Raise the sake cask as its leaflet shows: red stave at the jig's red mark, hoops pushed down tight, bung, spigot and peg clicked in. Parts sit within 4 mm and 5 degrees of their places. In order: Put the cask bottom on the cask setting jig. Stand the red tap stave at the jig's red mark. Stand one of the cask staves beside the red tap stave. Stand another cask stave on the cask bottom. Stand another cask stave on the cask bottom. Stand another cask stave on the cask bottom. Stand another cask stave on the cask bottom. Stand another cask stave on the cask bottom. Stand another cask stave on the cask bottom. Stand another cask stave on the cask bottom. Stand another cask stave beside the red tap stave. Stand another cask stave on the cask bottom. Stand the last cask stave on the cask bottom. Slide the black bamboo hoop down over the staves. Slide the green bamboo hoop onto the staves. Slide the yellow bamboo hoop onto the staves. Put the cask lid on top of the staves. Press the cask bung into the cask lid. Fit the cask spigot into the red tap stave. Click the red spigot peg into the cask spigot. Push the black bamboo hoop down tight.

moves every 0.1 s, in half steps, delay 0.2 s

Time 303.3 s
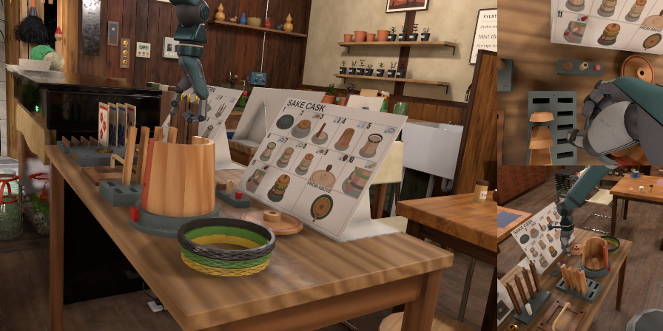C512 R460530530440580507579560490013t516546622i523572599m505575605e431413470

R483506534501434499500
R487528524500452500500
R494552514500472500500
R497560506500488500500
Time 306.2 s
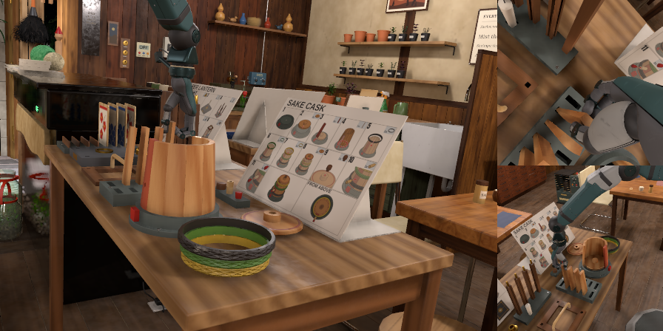C512 R454541536448580469569560541005t519554618i523573599m505575604e428429477

R535464458499560501500
R528480459499568501500
R518492464500568500500
R510498465500568500500
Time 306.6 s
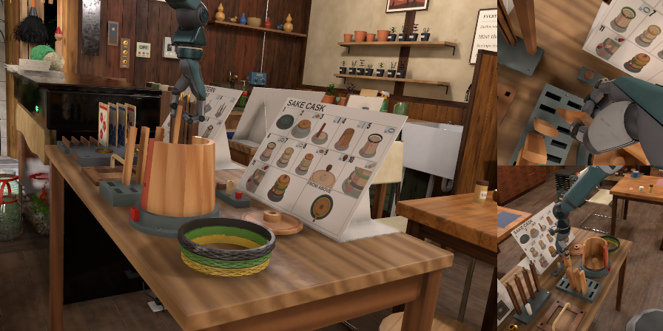C512 R459531530441580491579560513005t519554618i523573599m505575604e431416472

R509500466500568500500
R509500469500566500500
R509500469499566501500
R508500468499568501500
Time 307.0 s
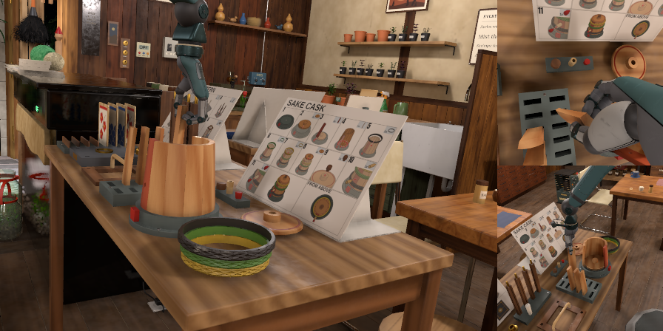C512 R462531524444580522575560472005t519554618i523573599m505575604e432409467

R508500468500568500500
R508500468500568500500
R508500468500568500500
R508500468500568500500
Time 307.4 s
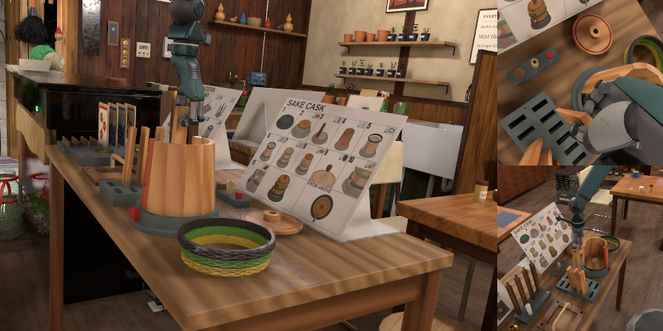C512 R464531518461580546551560439005t519554618i523573599m505575604e433404464

R509502466500566500500
R513508462499556501500
R516516459499542501500
R516520462500526500500
